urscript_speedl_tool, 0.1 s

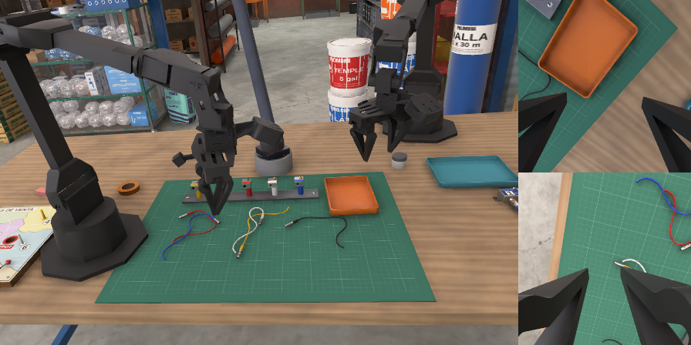R -104 349 549, -6 100 -5, -22 3 98, 28. L 213 363 722, -3 100 3, 86 1 51, 66. Camera 484, -4 47 88, 100 9 0

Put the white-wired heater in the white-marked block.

speedl(in_tool([-0.108, 0.151, 0.016, 0.05, 0.06, -1.23]), a=5) # right
rq_move(147) # right
speedl(in_tool([-0.002, 0.105, -0.026, 0.00, 0.00, 0.00]), a=5) # left
rq_move(0) # left
